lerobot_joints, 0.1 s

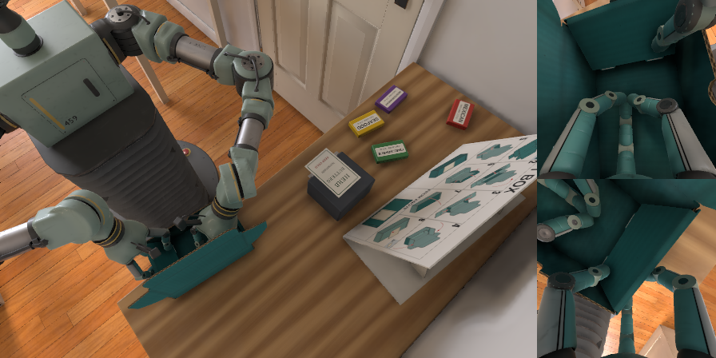R joints 105 28 -100 105 -115 90 -36, 514 -80 38, 20 10 -98, -5 -99 -11, 47, tips 0 -35 145, 24 18 145, -25 15 144. L joints 87 28 -86 80 -89 72 -142, 578 14 15, 3 -62 -79, -98 -17 9, 0, tips 0 10 145, 9 -3 146, -2 -2 142. Torso joints 204. Base. Camera 854 57 804, -37 23 -90, 65 76 -7
{"right_j1.pos": 105.1, "right_j2.pos": 28.1, "right_j3.pos": -100.2, "right_j4.pos": 105.0, "right_j5.pos": -114.5, "right_j6.pos": 90.2, "right_j7.pos": -36.1, "right_grip.pos": 33, "right_thumb_x.pos": 0.0, "right_thumb_y.pos": -35.4, "right_thumb_z.pos": 145.3, "right_index_x.pos": 24.3, "right_index_y.pos": 17.6, "right_index_z.pos": 144.5, "right_middle_x.pos": -24.8, "right_middle_y.pos": 15.2, "right_middle_z.pos": 144.3, "left_j1.pos": 87.0, "left_j2.pos": 28.0, "left_j3.pos": -86.3, "left_j4.pos": 80.5, "left_j5.pos": -89.2, "left_j6.pos": 71.8, "left_j7.pos": -142.0, "left_grip.pos": 0, "left_thumb_x.pos": 0.0, "left_thumb_y.pos": 9.6, "left_thumb_z.pos": 145.0, "left_index_x.pos": 9.3, "left_index_y.pos": -3.2, "left_index_z.pos": 145.8, "left_middle_x.pos": -1.9, "left_middle_y.pos": -2.4, "left_middle_z.pos": 142.4, "t1.pos": 204.5, "forward.pos": 0.0, "left.pos": 0.0, "turn_left.pos": 0.0}

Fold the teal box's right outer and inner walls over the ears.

{"right_j1.pos": 106.6, "right_j2.pos": 24.6, "right_j3.pos": -103.4, "right_j4.pos": 103.0, "right_j5.pos": -115.4, "right_j6.pos": 93.1, "right_j7.pos": -37.7, "right_grip.pos": 27, "right_thumb_x.pos": 0.0, "right_thumb_y.pos": -31.4, "right_thumb_z.pos": 145.3, "right_index_x.pos": 22.0, "right_index_y.pos": 12.5, "right_index_z.pos": 144.9, "right_middle_x.pos": -21.9, "right_middle_y.pos": 13.3, "right_middle_z.pos": 144.3, "left_j1.pos": 85.8, "left_j2.pos": 27.8, "left_j3.pos": -86.9, "left_j4.pos": 79.9, "left_j5.pos": -89.7, "left_j6.pos": 71.3, "left_j7.pos": -142.3, "left_grip.pos": 0, "left_thumb_x.pos": 0.0, "left_thumb_y.pos": 4.4, "left_thumb_z.pos": 143.4, "left_index_x.pos": 1.6, "left_index_y.pos": -0.8, "left_index_z.pos": 141.9, "left_middle_x.pos": -2.1, "left_middle_y.pos": -1.5, "left_middle_z.pos": 142.5, "t1.pos": 203.9, "forward.pos": 0.0, "left.pos": -0.1, "turn_left.pos": 0.0}
